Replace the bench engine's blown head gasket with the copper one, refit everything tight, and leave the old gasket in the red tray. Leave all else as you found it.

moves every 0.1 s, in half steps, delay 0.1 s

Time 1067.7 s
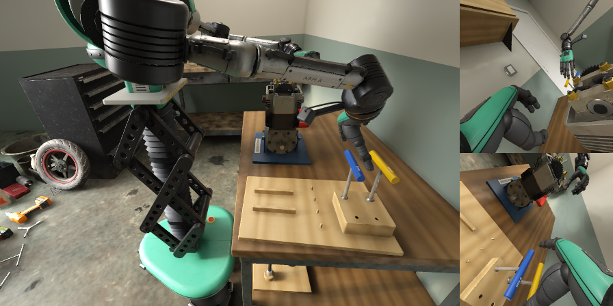C531 R574571362539592495512501599096t515479619i523617619m504635617r485630611l466616593e476504324 L577551465525580446470560574042t515482624i521425625m504424625r491459557l479459552e487514549

hold
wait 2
R496514500
R492530501498498498500
R492542501
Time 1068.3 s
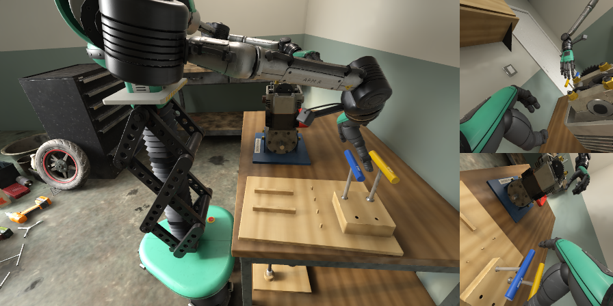C531 R573574362539592495512501599096t515479619i523617619m504635617r485630611l466616593e476505324 L577551465525580446470560574042t515482624i521425625m504424625r491459557l479459552e487514549

R498538498
R504532498
R506524500
R506514500
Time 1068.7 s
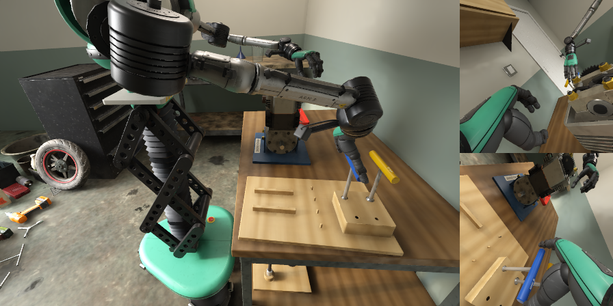C531 R573580361540592494511501599096t515479619i523617619m504635617r485630611l466616593e476508325 L577551465525580446470560574042t515482624i521425625m504424625r491459557l479459552e487514549

hold
R500500500
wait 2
Rt500507503m500485507
Rt500520505m500480509
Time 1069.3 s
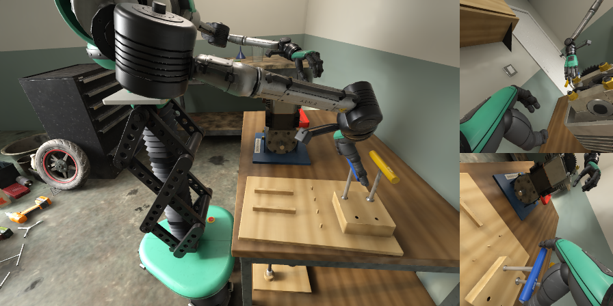C531 R574581361540592494511501599096t515479619i523617619m504634617r485630611l466616593e477509326 L577551465525580446470560574042t515482624i521425625m504424625r491459557l479459552e487514549

Rt500519504m500481508
Rt499514502m500485504
Rt504509501m500479506
Rt501509502
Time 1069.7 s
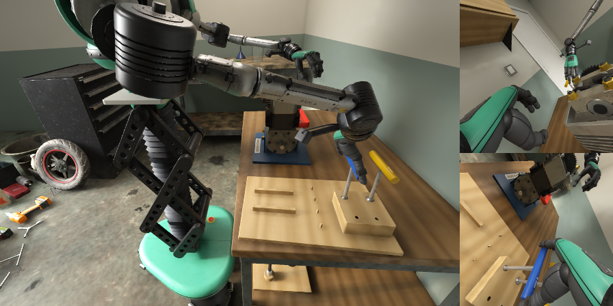C531 R574582361540592494511501599096t515490622i523617619m504621623r485630611l466616593e477509326 L577551465525580446470560574042t515482624i521425625m504424625r491459557l479459552e487514549

Rt501509502m501481505
Rt500510502m502484504
hold
Rt500510502
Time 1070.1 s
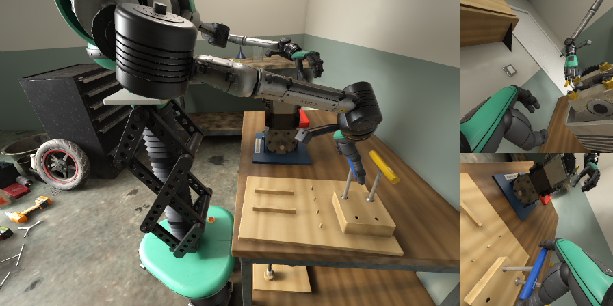C531 R574582362540592495511501599096t520489621i523617619m503618624r485630611l466616593e477509326 L577551465525580446470560574042t515482624i521425625m504424625r491459557l479459552e487514549

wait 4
R500498498
hold
hold
hold
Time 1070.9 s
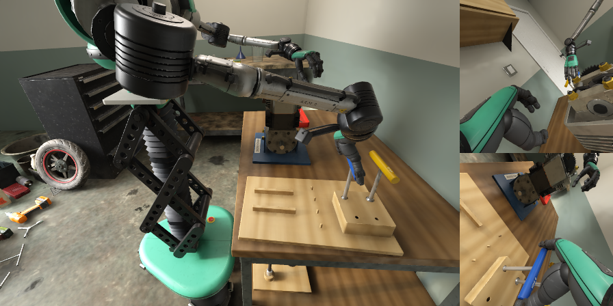C531 R574581361540592495511501599096t522489621i523617619m503618624r485630611l466616593e477509326 L577551465525580446470560574042t515482624i521425625m504424625r491459557l479459552e487514549

hold
R500498502
R500494502496500500500
R500486502
R500476500
R500468498
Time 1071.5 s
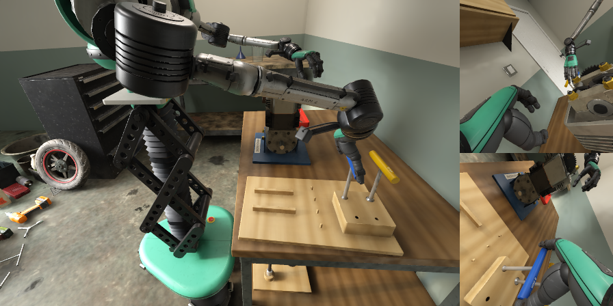C531 R574580362540592494511502599096t522489621i523617619m503618624r485630611l466616593e477508325 L577551465525580446470560574042t515482624i521425625m504424625r491459557l479459552e487514549

R498454498
R498440498e493470487
R498434500e493466487
R500432504
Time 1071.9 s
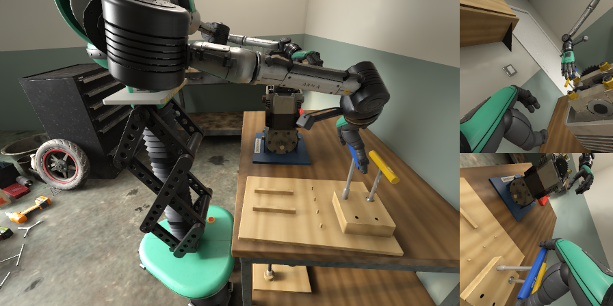C531 R574572362540591494511502599096t522489621i523617619m503618624r485630611l466616593e476505324 L577551465525580446470560574042t515482624i521425625m504424625r491459557l479459552e487514549

R500430522500498502500
R499422544500494500500
R499414560500490500500
R497406568500490500500
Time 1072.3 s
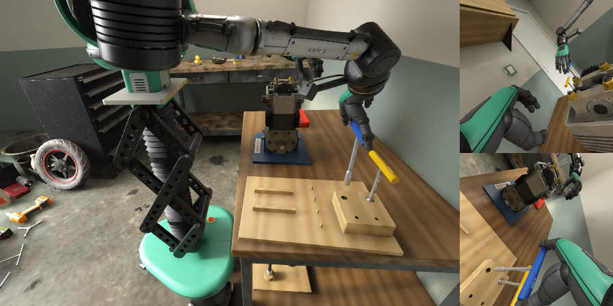C531 R574556367540592494509502600096t522488621i523617619m504617625r485630611l466616593e476498323 L577551465525580446470560574042t515482624i521425625m504424625r491459557l479459552e487514549

R496404571500490502500e519468509
R492406571500488502500e521464510
R478416574502482500500
R460426579502476500500
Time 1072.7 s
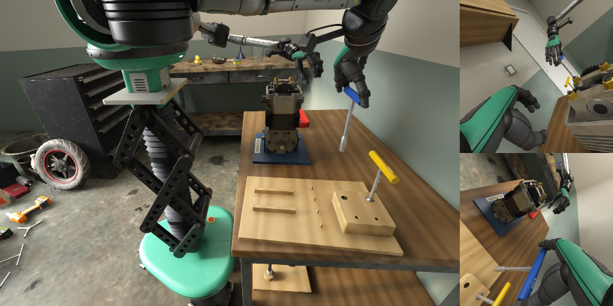C531 R573540379540592497502503600096t522488621i523617619m504617625r485630611l466616593e479493324 L577551465525580446470560574042t515482624i521425625m504424625r491459557l479459552e487514549

R444438581500470500500
R436444579500466500500
R432450580500464502500
R432448580502466502500e515482511
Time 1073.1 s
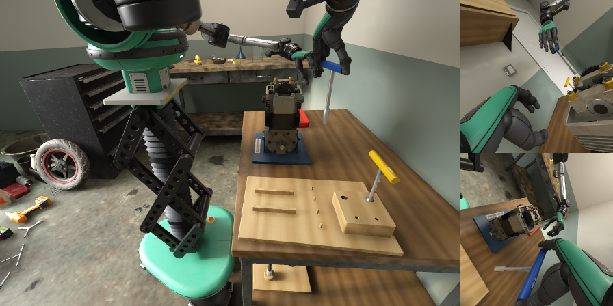C531 R561526397540592506479503598096t521488621i523617619m504617625r485630611l466616593e482490325 L577551465525580446470560574042t515482624i521425625m504424625r491459557l479459552e487514549

R434448581502466500500e517478513
R434450579500464500500
R438454585500462502500
R445458591500458502500
